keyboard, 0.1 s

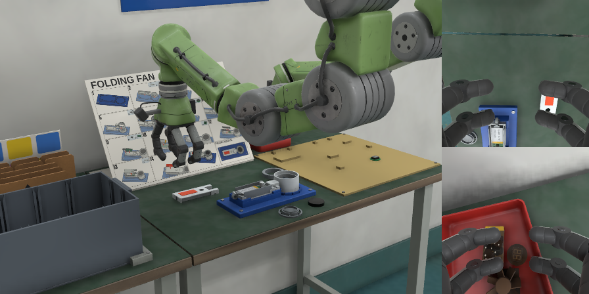R 134 508 1733, -18 79 59, 95 -1 30, 28, tips 18 -22 130, 18 22 130, -18 22 130, -18 -22 131. L -107 417 1182, 0 100 0, -54 0 84, 45, tips 19 31 131, 18 -30 131, -18 -30 130, -18 30 131. Base. Camera 1327, -1 31 95, 100 3 0

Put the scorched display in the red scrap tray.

R> d3 r11 s4 e1 x10 middle 0 -1 -1
